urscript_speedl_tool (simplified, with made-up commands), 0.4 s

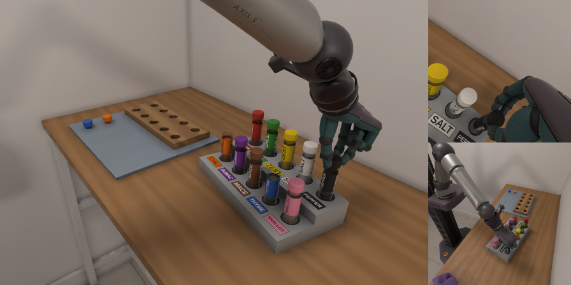R 227 293 481, 0 100 0, 83 0 55, 19, tips 15 28 124, 24 62 125, 6 62 125, -10 43 56, -22 42 50. Base. Camera 435, 1 48 88, 100 -2 0

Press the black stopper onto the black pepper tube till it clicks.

speedl(in_tool([0.002, 0.000, 0.011, 0.00, 0.00, 0.00]), a=5)
rq_move(245)
set_thumb([0.003, 0.027, -0.017])
set_index([-0.003, -0.016, -0.007])
set_middle([0.000, -0.012, -0.006])
set_ring([0.000, 0.000, 0.000])
set_little([0.000, 0.000, 0.000])
set_base([0.000, 0.000, 0.000])
